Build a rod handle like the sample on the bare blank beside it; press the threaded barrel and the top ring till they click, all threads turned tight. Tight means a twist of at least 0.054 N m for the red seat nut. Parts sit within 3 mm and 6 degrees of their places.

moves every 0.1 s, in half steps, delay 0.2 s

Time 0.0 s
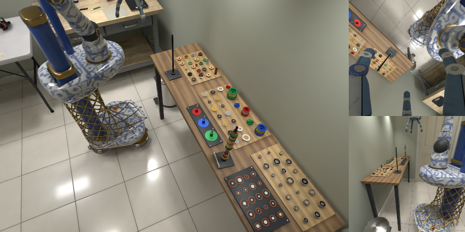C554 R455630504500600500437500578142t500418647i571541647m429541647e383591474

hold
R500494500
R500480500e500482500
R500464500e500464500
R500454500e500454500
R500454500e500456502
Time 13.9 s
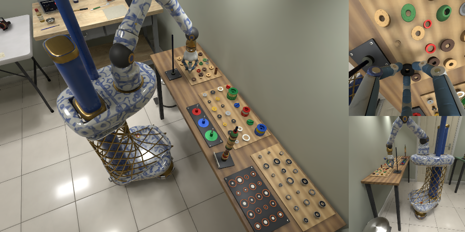C554 R528725514500600500584500446025t500481646i519511646m482510646e476602510

R476396515499494502500
R479392518499494502500
R483392520e446458465
R486392522497496501500e451464465
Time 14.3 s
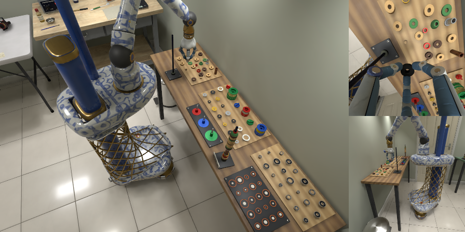C554 R524704516500600501586500448025t500481646i519511646m482510646e465589504

R486392522497494501500e460466461
R481392519500494500500e462466455
R475394514500494500500
R465396511499494502500
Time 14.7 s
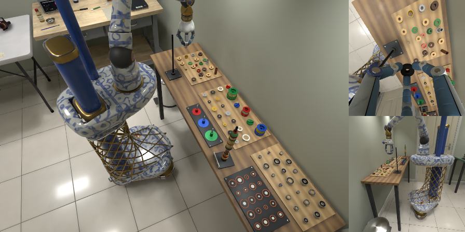C554 R521684520500600500587500451025t500481646i519511646m482511646e455580495

R456400506499494502500
R445410498499494502500
R438422490
R441446483497496501500
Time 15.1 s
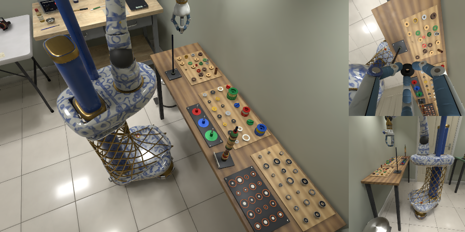C554 R512659522500600501589500455025t500481646i518511646m482511646e447573482

R450472479
R472500481499498502500
R490518484
R498520490
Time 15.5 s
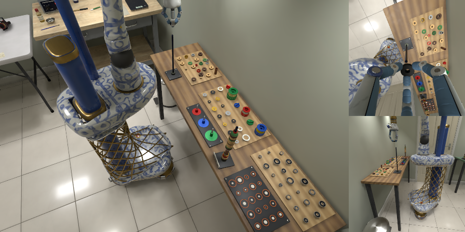C554 R501650518500600500590500457025t500481646i519511646m482511646e447567462

R501512494
R500506496
hold
R500500500
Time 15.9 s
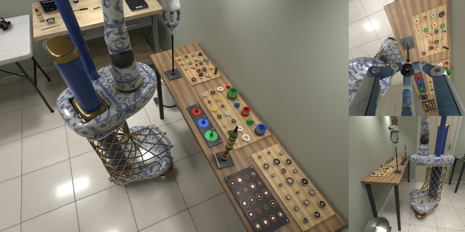C554 R501654516499600500590500457025t500481646i519511646m482511646e449567459

hold
R500502500
R502516501
R504530500
R504536502
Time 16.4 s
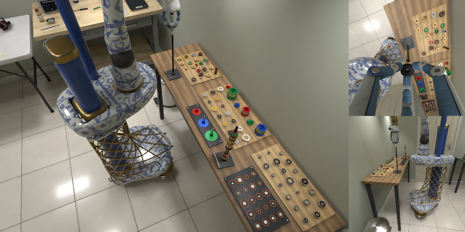C554 R501654516499600500590501457025t500481646i519511646m482511646e449567459

R502534501
R501526498501500498500
R500518500
R500512500
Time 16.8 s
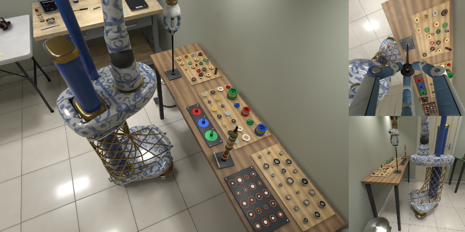C554 R501662516499600500590500457025t500481646i519511646m482511646e446567465

R500510500
R500506500
hold
hold
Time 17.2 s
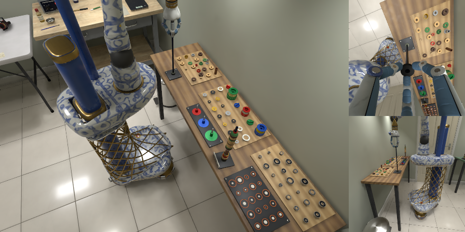C554 R501664516500600500590500457025t500481646i519511646m482511646e446568467

R497512501499500497500
R495524502497500494500e487504520
R494530503495500488500
R494528503492500485500t500509496i485493493m515493493
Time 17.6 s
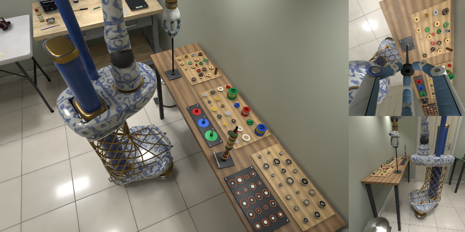C554 R501666516501600500590499457025t500481646i518511646m482511646e446568467

R492526503491500482500
R491526504491500479500
R491526504491500477500
R494526503490500477500t500506497i486490492m515491492
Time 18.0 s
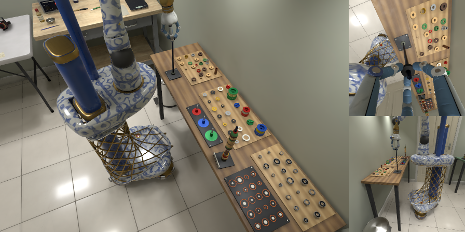C554 R500672516513599494590486458025t500483645i518512647m481512647e442569472

R494532503488500476500
R494542503487500473500
R495564502491500479500t500504499i485490492m515490492
R496584500494500486500
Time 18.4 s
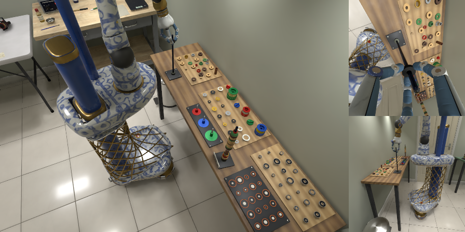C554 R500677517527595487586470459025t500484644i519513647m481513647e434572478

R497602501i484492492
R497608501i483493492m517491491
R497608501m516492492
R498608499
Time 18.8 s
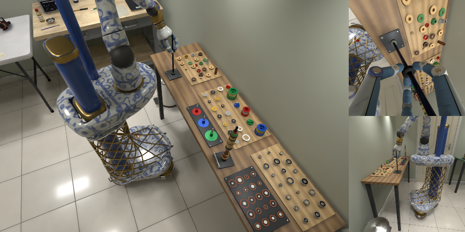C554 R500693517538591482582458461025t500484645i519511646m481512647e427581495

R498608499500498500500i483493492
R497602501i483494492
R496588500m517493492
R498572499
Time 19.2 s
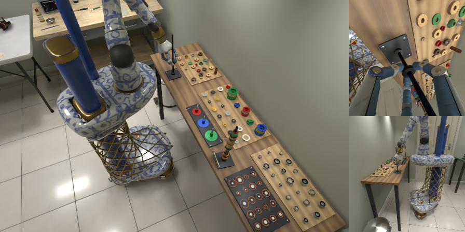C554 R500719517539590481582457462024t500484645i519511646m481511646e430594511

R498552499
R498536499
R496518500m517493492
Rt500503499i482494492
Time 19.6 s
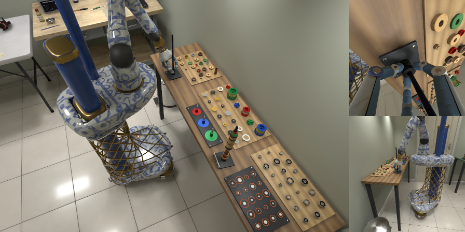C554 R500732517538590481582457462024t500484645i519512646m481512646e435605520

Ri482494492
Rt500502500
Ri486495495m513494495
Rt500501500i495498499m504498499
Rt500499500i501500500m499500500
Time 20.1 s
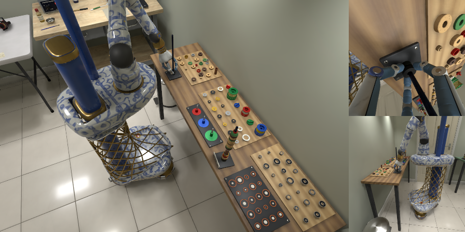C554 R500734517538591482582458462025t500485645i519513646m481513646e436606521

Rm499500500
Rt500498499i501501499m499501499
Rt500497499i501501499m498501499
Rt500492500i504502499m495503499
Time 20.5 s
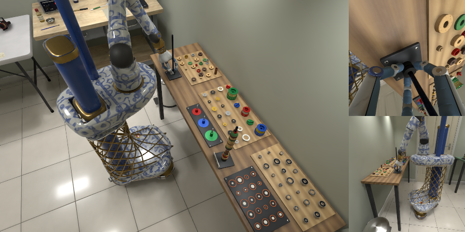C554 R499734517538591482582458462028t500484645i522514647m480514647e436607521

Rt500488501i508504499m493503500
Rt500490502i506502500m495501500
Rt500490502i502500500
Rt500490503
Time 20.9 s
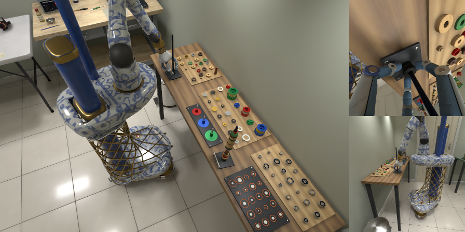C554 R499734517538591482582458462038t500477644i525516646m476516646e436607521

R488500505t500489503
R475498514t500488503
R468492531501500503500t500488503
R472488549503502504500t500489503
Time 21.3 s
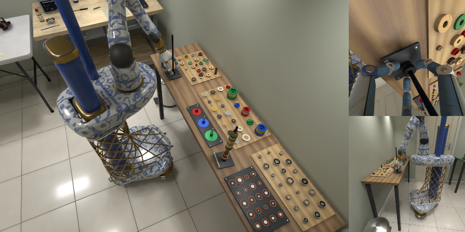C554 R499734517538591482582458462043t500474645i527516646m473516646e435606521

R496482568504502509500t500492502
R522478579506500514500t500501500
R558476571509500521500t500506499
R585474553512498524500
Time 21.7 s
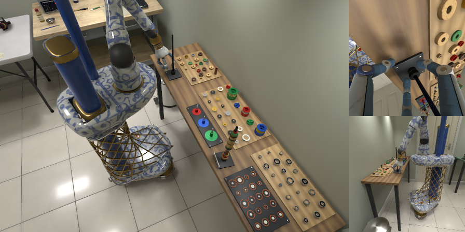C554 R494731527535592483583461461051t500462648i527516646m473516646e432605519

R606472526514494525500t500504499
R613474505514492525500
R609476489512494524500
R603478484510494523500
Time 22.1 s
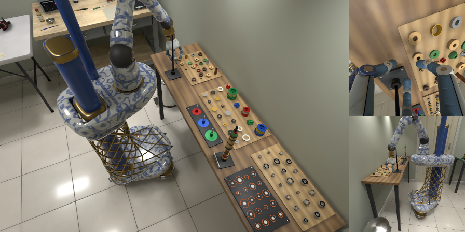C554 R510726538520598490589478460048t500467647i527516646m473516646e456601516

R588490483509494521500
R568504482508496515500
R539518482
R516526483
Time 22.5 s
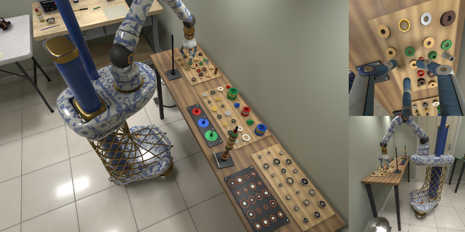C554 R531722536503600498593496463047t500468646i527516646m473516646e480601507

R502522488
R500514491500500500500
hold
hold
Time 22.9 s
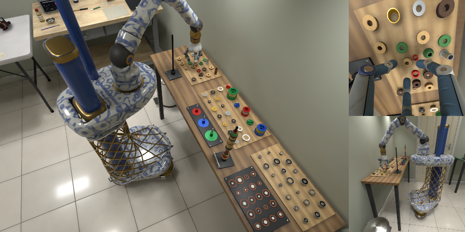C554 R536726533500600500593500464047t500468646i527516646m473516646e487604505

hold
R500498500500496500500
R499498502500490500500
R496494503500484500500
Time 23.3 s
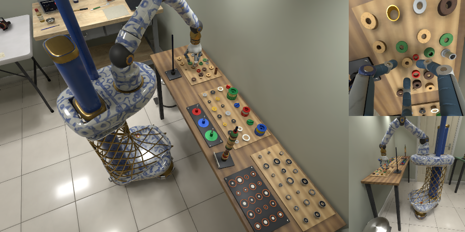C554 R536727532500600500593500464047t500468646i527516646m473516646e488605505

R496492503500478500500
R496490503500472500500
R496490503502470501500
R495490502500468500500
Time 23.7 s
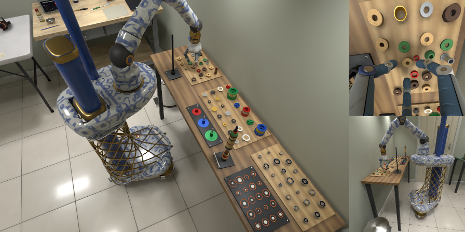C554 R535726532500600500597500477047t500468646i527516646m473516646e488604504

R495490502500468500500
R496492503500468500500
R498492504500468500500
R496490503500470500500
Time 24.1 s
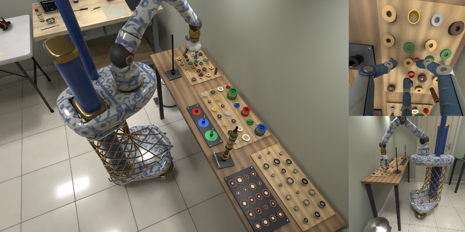C554 R534724533500600500600500500047t500468646i527516646m473516646e488602502

R496490503500472500500
R496490503499472502500
R496492503499474502500
R500502500500476500500
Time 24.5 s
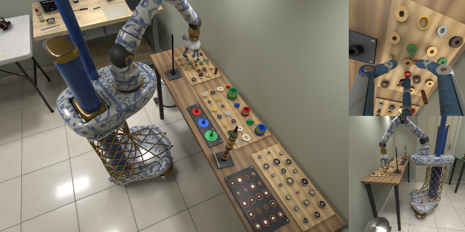C554 R534722533500600500597500522047t500468646i527516646m473516646e489600501

R505512496500480500500
R511522492500488500500
R512526490
R508522493
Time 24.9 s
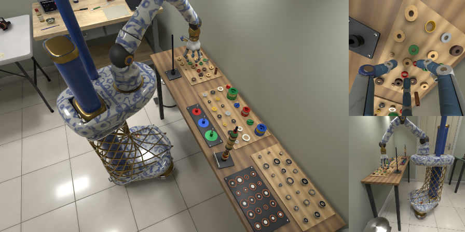C554 R534723533500600500593500538047t500468646i527516646m473516646e490600499

R505514494
hold
hold
hold
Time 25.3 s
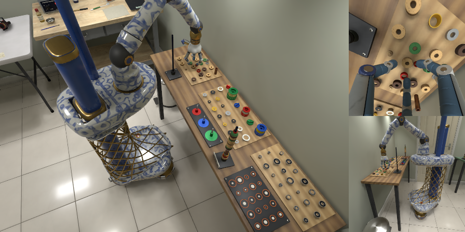C554 R536727532500600500592500539047t500468646i527516646m473516646e493603500

R502514501t500504500i497498500m503498500
R502528501t500503499i496498499m504498499
R502536501t500501500i499500500m501499500
R500532500t500502500i499499500m501499500
